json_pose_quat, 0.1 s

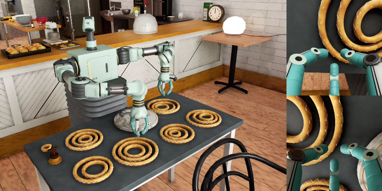R 581 -62 39, 7 -8 -99, -67 73 -10, 28, tips 0 -22 147, 19 11 147, -19 11 147. L 317 362 59, 6 -8 -100, 60 -80 9, 27, tips 0 22 147, 19 -11 146, -19 -11 146. Base. Camera 1534 -763 759, -73 56 -40, 62 78 -3
{"right": {"position": [0.581, -0.062, 0.039], "rotation": [0.017, -0.362, 0.931, -0.049], "gripper": 0.028, "thumb": [0.000, -0.022, 0.147], "index": [0.019, 0.011, 0.147], "middle": [-0.019, 0.011, 0.147]}, "left": {"position": [0.317, 0.362, 0.059], "rotation": [0.045, 0.948, 0.316, 0.014], "gripper": 0.027, "thumb": [0.000, 0.022, 0.147], "index": [0.019, -0.011, 0.146], "middle": [-0.019, -0.011, 0.146]}, "base": [0.000, 0.000, 0.000]}

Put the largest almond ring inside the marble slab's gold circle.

{"right": {"position": [0.581, -0.063, 0.026], "rotation": [0.018, -0.361, 0.931, -0.049]}, "left": {"gripper": 0.028, "index": [0.019, -0.011, 0.147], "middle": [-0.019, -0.011, 0.147]}}
